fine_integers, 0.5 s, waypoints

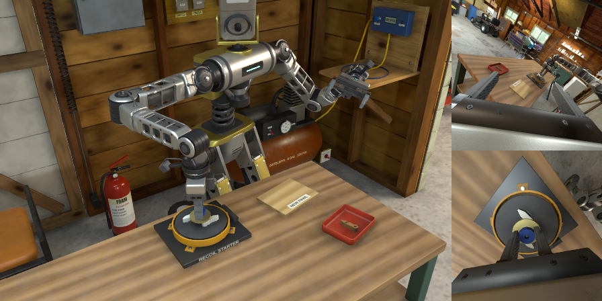R 354 -516 81, 0 0 -100, -69 73 0, 30. L 431 108 236, 28 -96 -7, -90 -29 32, 110. Base. Camera 1015 -1079 745, -61 62 -49, 73 69 -4
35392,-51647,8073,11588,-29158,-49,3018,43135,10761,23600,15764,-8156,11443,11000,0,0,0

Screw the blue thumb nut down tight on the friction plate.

35439,-51562,8073,8050,-30381,66,0,43118,10792,23588,15760,-8153,11446,11000,7,2,2
